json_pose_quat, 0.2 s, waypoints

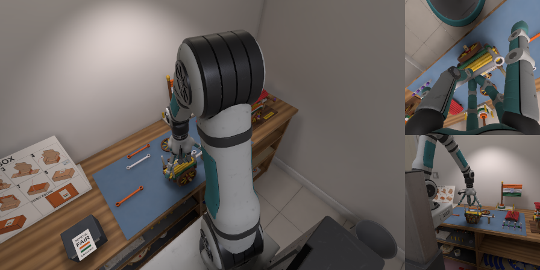R 431 -119 195, 0 0 -100, 100 -2 0, 9, tips 0 -11 147, 100 -33 140, 7 10 146, -8 10 146, -100 -33 140. Base. Camera 2 135 887, 51 -43 -74, -65 -76 0
{"arm": {"position": [0.431, -0.119, 0.195], "rotation": [0.001, -0.714, -0.700, -0.001], "gripper": 0.009, "thumb": [0.000, -0.011, 0.147], "index": [0.100, -0.033, 0.140], "middle": [0.007, 0.010, 0.146], "ring": [-0.008, 0.010, 0.146], "little": [-0.100, -0.033, 0.140]}, "base": [0.000, 0.000, 0.000]}

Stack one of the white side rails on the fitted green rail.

{"arm": {"position": [0.432, -0.119, 0.189], "gripper": 0.000, "thumb": [0.000, -0.003, 0.142], "middle": [0.004, 0.003, 0.142], "ring": [-0.005, 0.005, 0.143], "little": [-0.100, -0.032, 0.140]}}
